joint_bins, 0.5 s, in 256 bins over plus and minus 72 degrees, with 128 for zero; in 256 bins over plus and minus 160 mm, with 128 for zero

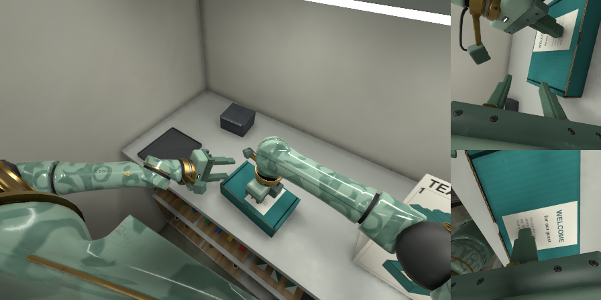R joints 63 -5 -89 69 92 -100 31, 397 88 926, -1 1 -100, 97 -25 -1, 0. L joints -2 61 -36 123 11 -20 -37, 402 208 990, 73 -53 -44, -44 13 -89, 48. Torso joints 455. Base. Camera 99 39 1488, 56 32 -76, 50 -87 0

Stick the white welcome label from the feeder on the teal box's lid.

125 128 125 134 126 128 134 0 128 128 128 128 128 128 128 112 128 128 128 128
